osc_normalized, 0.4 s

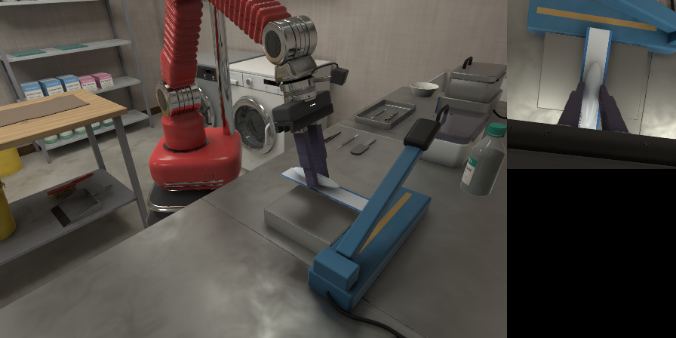R 546 392 84, 19 20 -96, 70 -71 -1, 27. Camera 1096 270 427, -87 -2 -50, 1 100 -5

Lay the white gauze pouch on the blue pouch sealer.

[0.147, 0.130, -0.058, 0.001, 0.001, 0.013, 0.66]
